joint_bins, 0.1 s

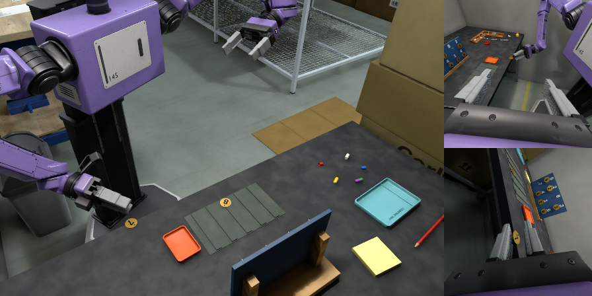R joints 148 67 -36 140 -93 77 49, 383 -297 875, 94 28 -21, 27 -19 95, 24. L joints 150 58 30 108 28 -77 100, 441 143 1139, -14 -92 -37, -97 21 -14, 94. Torso joints 723. Camera 904 -635 1554, -42 63 -65, 83 56 1

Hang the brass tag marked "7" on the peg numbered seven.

125 144 130 125 124 130 107 66 128 128 128 128 128 128 128 255 128
